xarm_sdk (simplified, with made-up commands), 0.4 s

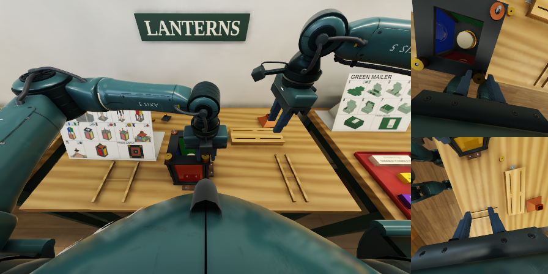R 399 -200 301, 0 0 -100, 100 0 0, 38. L 351 -1 199, 1 -1 -100, 2 -100 1, 34. Base. Head 0 49. Camera 108 0 570, 66 0 -75, 0 -100 0
right.set_servo_cartesian([399.2, -200.1, 301.3, 180.0, 0.0, 89.9])
right.set_gripper_position(291)
left.set_servo_cartesian([351.0, -0.9, 199.4, 179.4, -0.8, 1.3])
left.set_gripper_position(264)
base.move(0.0, 0.0, 0.0)
head.move(0.1, 48.6)

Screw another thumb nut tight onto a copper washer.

right.set_servo_cartesian([399.3, -200.0, 301.4, 180.0, 0.0, 89.9])
left.set_servo_cartesian([351.0, 0.1, 199.4, 179.6, -0.4, 51.6])
base.move(0.2, 0.2, 0.0)
